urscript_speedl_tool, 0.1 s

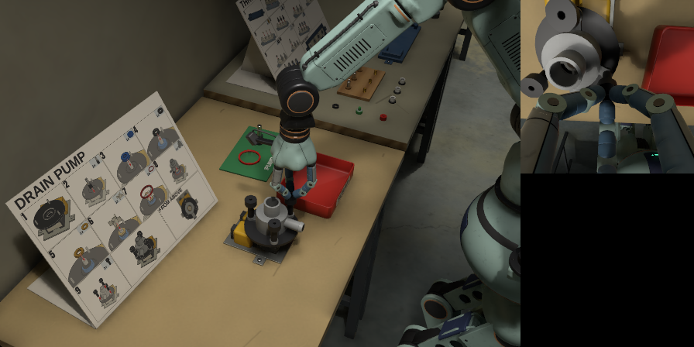R 71 845 924, 0 100 0, 78 0 62, 6, tips 0 -11 146, 9 6 146, -10 5 146. Base. Camera 976, 0 65 76, 100 -1 0

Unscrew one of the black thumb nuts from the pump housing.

speedl(in_tool([0.001, 0.001, 0.059, -0.01, -0.02, 0.35]), a=5)
rq_move(243)
set_thumb([0.000, 0.000, 0.000])
set_index([0.000, 0.000, 0.000])
set_middle([0.000, 0.000, 0.000])
set_base([0.000, 0.000, 0.00])
